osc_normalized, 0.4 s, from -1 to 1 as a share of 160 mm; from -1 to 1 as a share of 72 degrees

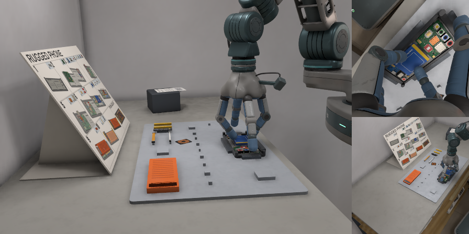R 428 113 35, 0 0 -100, 99 11 0, 26, tips 0 -22 157, 102 0 154, 0 23 157, -102 0 154. Camera 524 933 286, 9 -97 -24, -100 -8 -4

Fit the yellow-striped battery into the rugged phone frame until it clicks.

[0.000, 0.001, -0.055, 0.000, 0.000, 0.000, 0.86, 0.000, 0.000, 0.000, 0.000, 0.000, 0.000, 0.000, 0.000, 0.000, 0.000, 0.000, 0.000]
